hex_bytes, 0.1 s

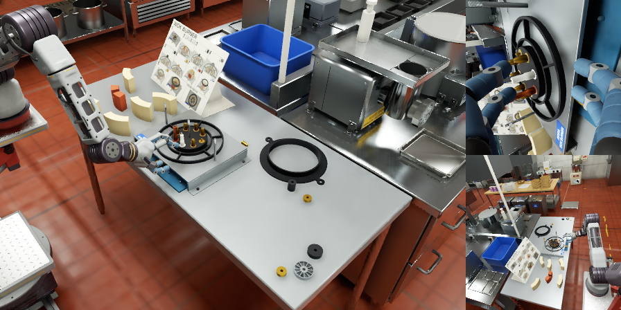R -199 912 1068, 62 53 58, -38 85 -36, 71, tips 18 -44 147, 18 43 147, -18 44 147, -18 -44 147. Base. Camera 1012, 2 65 76, 100 -3 0

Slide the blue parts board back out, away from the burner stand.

8037EB8038008008006F1800800800800800800800800800800800800800800800
